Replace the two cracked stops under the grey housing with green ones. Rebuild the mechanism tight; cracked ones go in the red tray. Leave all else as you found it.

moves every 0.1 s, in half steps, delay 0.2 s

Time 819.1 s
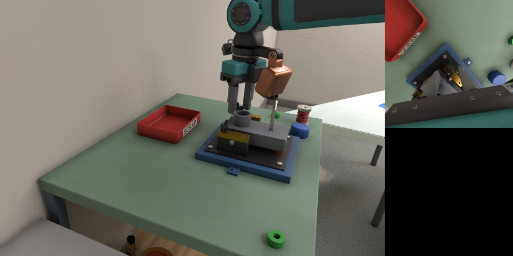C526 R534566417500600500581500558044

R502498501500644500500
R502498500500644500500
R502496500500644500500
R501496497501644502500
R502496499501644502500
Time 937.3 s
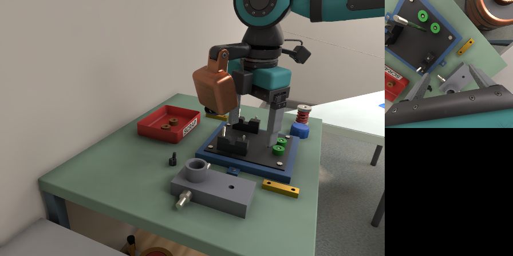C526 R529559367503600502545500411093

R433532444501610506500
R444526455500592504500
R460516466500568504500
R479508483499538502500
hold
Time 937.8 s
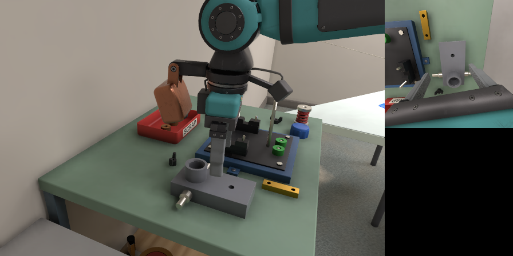C526 R515566356501600500470501404093

hold
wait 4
R504496500
hold
hold
R503506501
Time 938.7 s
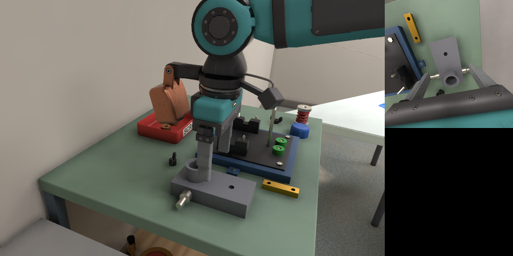C526 R513567354500600500460500408093

R503518501
R503540501
R503554501
R503562501
R503558501
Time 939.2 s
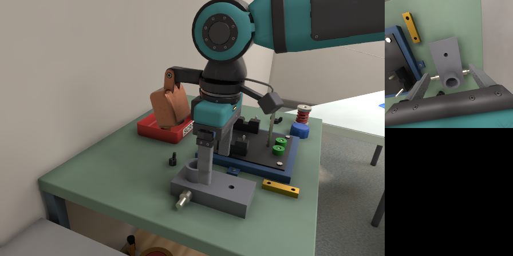C526 R513571355500600500460500408093

R502544499
R502530499
hold
hold
hold
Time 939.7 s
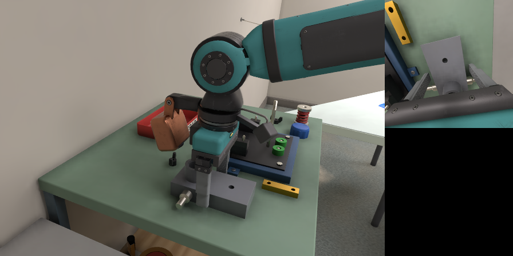C526 R513581355500600500460500408093

R503498501500502500467
hold
hold
hold
hold
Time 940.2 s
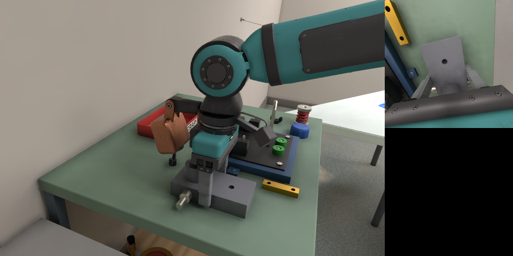C526 R513582355500600500459500409071

hold
R503482501
R504464505
R515428519
R528398538
R545374565501500502500
R558368586
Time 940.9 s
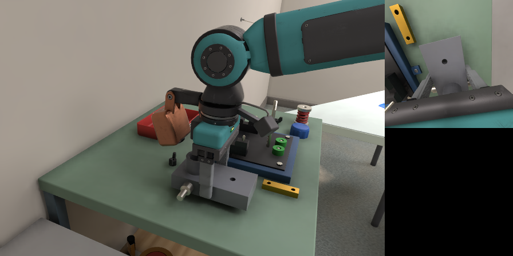C526 R515574357500600500459500409072

R565368600
R569370605
R569378605
R569394605
R568438603
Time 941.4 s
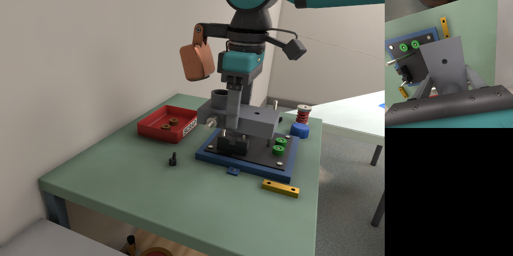C526 R527548377500600500459499409072

R565482600
R555518583
R540530561
R524524533
hold
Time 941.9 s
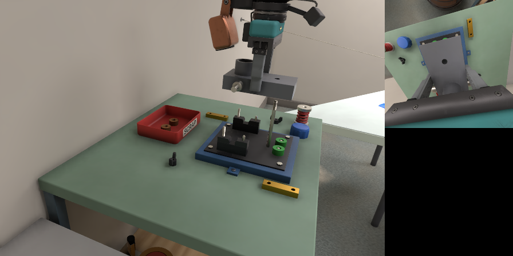C526 R540543396500600500459499409072

hold
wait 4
R501494497
hold
hold
R502496499
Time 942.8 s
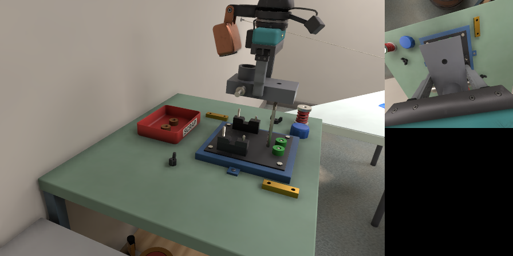C526 R541545397500600500459500409072

R499498498
R499500498
R499504498
R502506499
R504506498
R504502498
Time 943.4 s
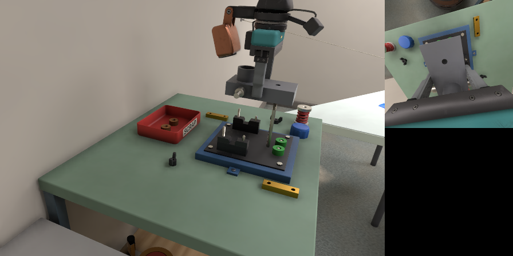C526 R540547397500600500459500409072

R502500499
R502500499
R502502499
R502502499
R502502499
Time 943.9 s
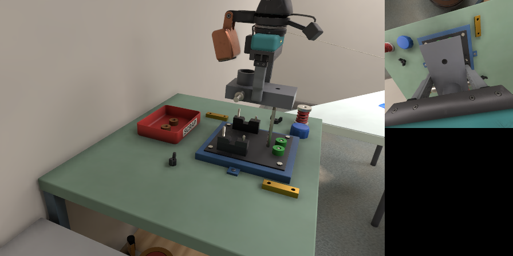C526 R540548397500600500459500409072

R502502499
hold
hold
hold
R502504499
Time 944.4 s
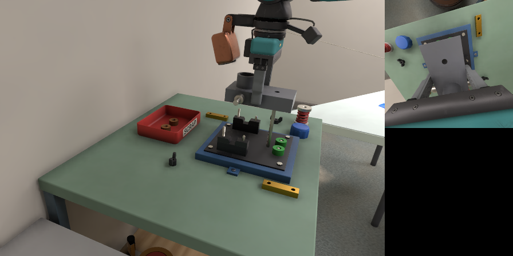C526 R540550397500600500459500409072

R502516499
R502536499
R502548499
R502558499
R502562499
R502560499
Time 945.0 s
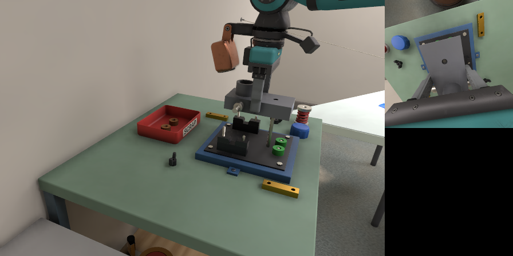C526 R540556397500600500459500409072

R502556499
R502548499
R502536499
R502524499
R502512499
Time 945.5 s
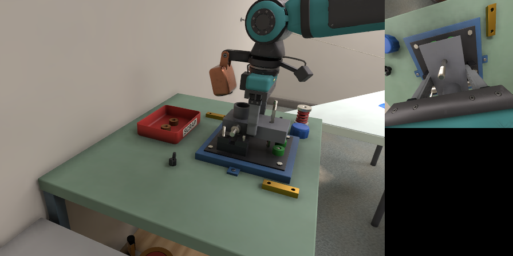C526 R540570397500600500459500409072

R502504499
R502500499502500499500
hold
hold
hold
R502494499500500500500
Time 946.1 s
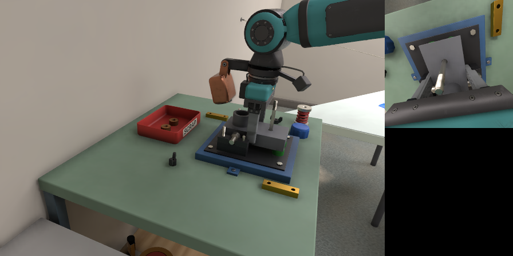C526 R540573397500600500459500409072

hold
hold
hold
R502498499500500500510
R502498499500500500507
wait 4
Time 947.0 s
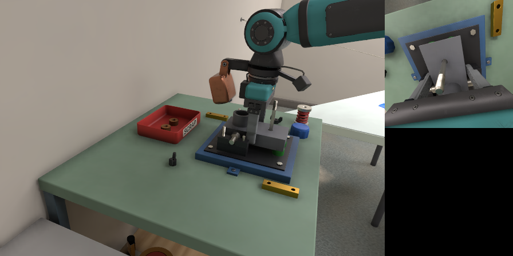C526 R540573397500600500459500409079

R502482499
R502462499
R501426497
R501398497500498500500
R502376490500490500500
R506374478500474500505
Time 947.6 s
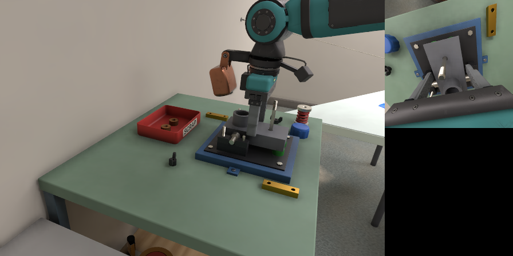C526 R540564397500600500460500409079

R509394450500442500500
R513424422500410500500
R516462399500386500500
R521494390500374500500
R519536389500370500500
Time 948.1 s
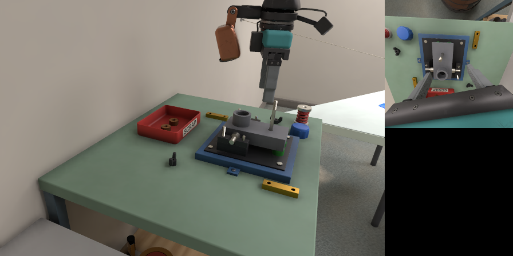C526 R542544386500600500503500400084

R521574388500368500500
R519606395498376499500
R518622406498390499500
R513626434497422500500
R508620460498454501500
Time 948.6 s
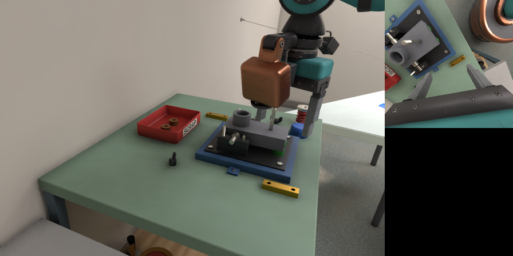C526 R545556366500600501577500436084

R505596484498480501500
R504568494
R503534497
R502514499
hold
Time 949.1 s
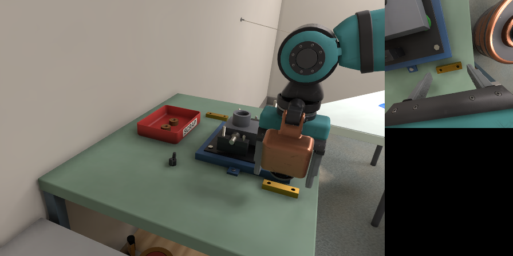C526 R547578359500600500592500460084

hold
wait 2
R502508499
R504518500
R504526500
R503524501
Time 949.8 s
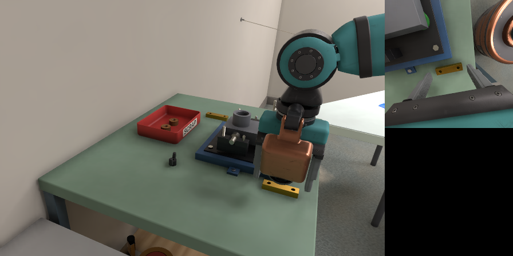C526 R547579359500600500592500460084

R502516499
hold
hold
R502498499500500500472
hold
